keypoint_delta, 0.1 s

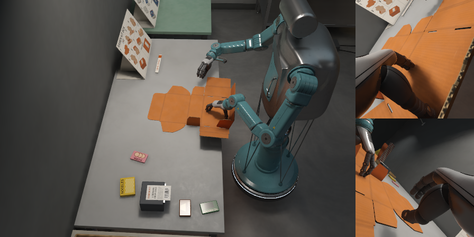R 124 1405 1562, -39 70 -60, -38 -72 -58, 39, tips 15 20 124, 21 74 125, 4 74 125. L 208 1470 1297, -3 100 0, 81 2 -58, 96, tips 15 12 122, 21 -105 124, 4 -111 125. Base. Camera 1485, -1 76 65, 100 2 0

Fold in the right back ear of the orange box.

R499500500502504503498498497t500500500i500500500 L497517498511490494522508485t501493502i500500500m500522503 B500500500
